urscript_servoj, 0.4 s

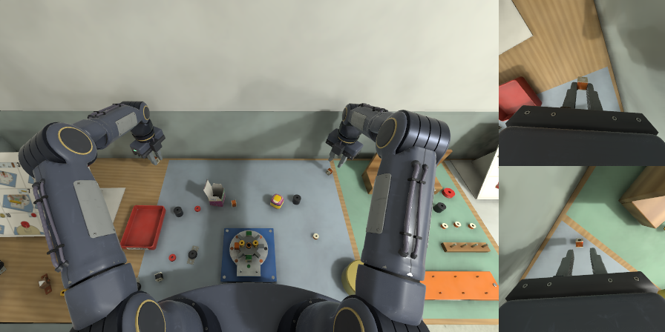R joints 8 61 -11 57 -11 58 40, 622 -328 885, 0 0 -100, -74 -68 0, 31. L joints 20 61 13 54 -35 64 63, 622 351 894, 0 0 -100, 88 -47 0, 18. Torso joints 584. Base. Head 0 52. Camera 50 0 1591, 61 0 -79, 0 -100 0
servoj([0.1364, 1.0714, -0.1964, 0.9874, -0.1948, 1.0148, 0.6985]) # right
rq_move(184) # right
servoj([0.3514, 1.0674, 0.2232, 0.9447, -0.6033, 1.1217, 1.0949]) # left
rq_move(214) # left
set_torso([0.584])
set_base([0.000, 0.000, 0.0000])
set_head([0.0012, 0.9079])

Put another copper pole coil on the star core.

servoj([0.1267, 1.1088, -0.2115, 0.9954, -0.1813, 0.9737, 0.7692]) # right
rq_move(232) # left
set_base([0.000, 0.000, 0.0001])
